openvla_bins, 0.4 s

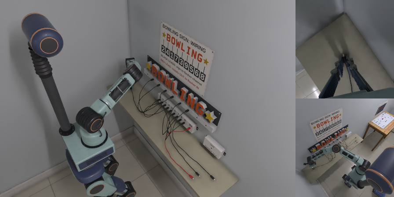R -142 -94 1827, -5 61 79, 97 -17 19, 13. Base. Camera 1205, 1 -73 -68

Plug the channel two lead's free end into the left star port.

130 103 91 128 157 155 0 128 128 128
